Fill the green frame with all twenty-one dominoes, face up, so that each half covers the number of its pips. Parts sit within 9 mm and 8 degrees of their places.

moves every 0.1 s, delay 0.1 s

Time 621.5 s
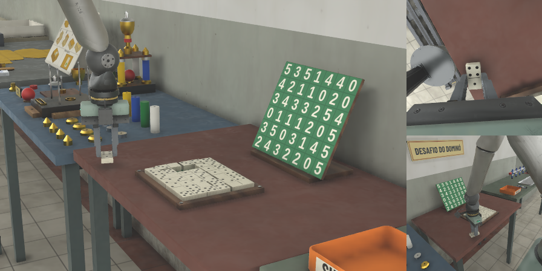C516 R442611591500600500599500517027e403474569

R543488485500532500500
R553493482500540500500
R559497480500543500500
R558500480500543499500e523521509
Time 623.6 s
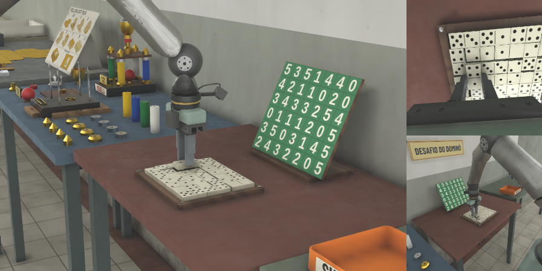C516 R489612574500600500549500413027e422492571

R499504497
R500501498
R500501499500501500510
R500500500500501500509
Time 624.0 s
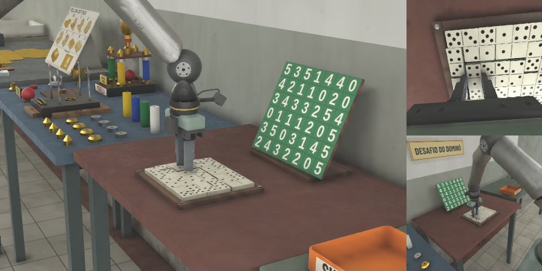C516 R489614574500600500549500413027e423493571

hold
R500500500
R500499500
R500492500
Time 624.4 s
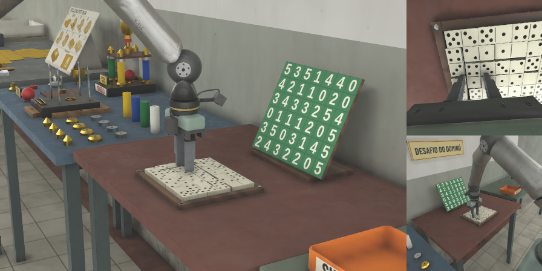C516 R489614573500600500548500412036e423493571

R500484499500500500540
R499479495500500500540
R498476490500500500540
R497468485500500500538
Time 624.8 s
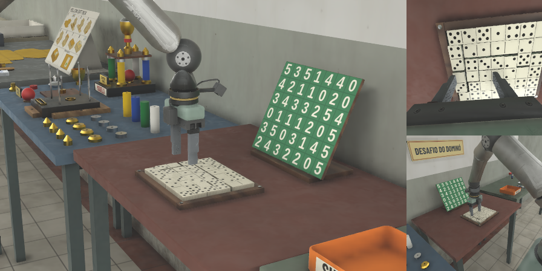C516 R489607572500600500548500412076e421489570

R496460481
R495456479
R496456480e479479489
R496460481
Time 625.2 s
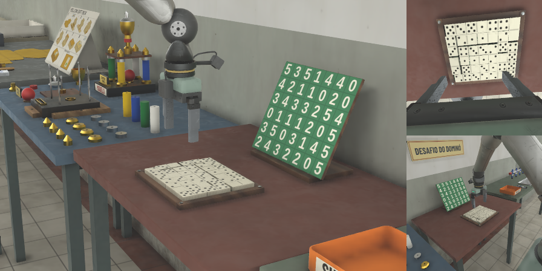C516 R487589564500600500548500412109e414480564

R496463483
R497471486
R498480491
R500491495
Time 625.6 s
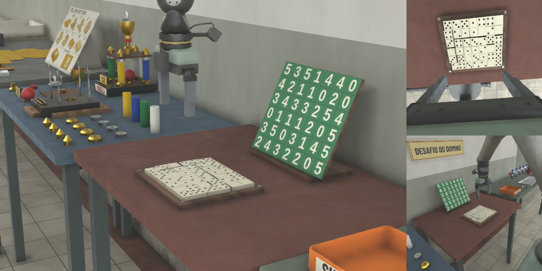C516 R485574557500600500548500412109e406473559

R500497498
hold
hold
hold
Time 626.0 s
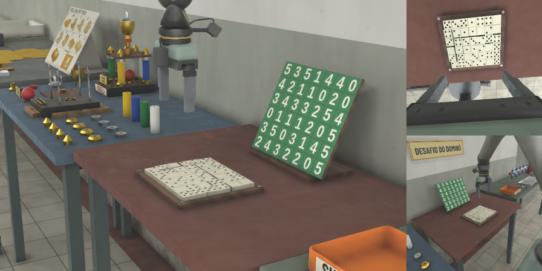C516 R485573556500600500548500412109e405472558

hold
hold
hold
hold
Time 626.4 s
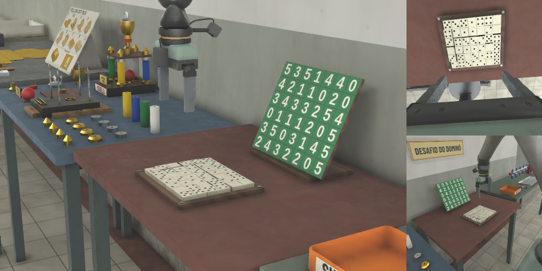C516 R485573556500600500548500412109e405472558

hold
hold
hold
hold
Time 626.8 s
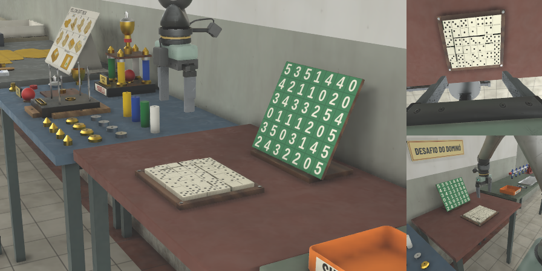C516 R485573556500600500548500412109e405472558

done
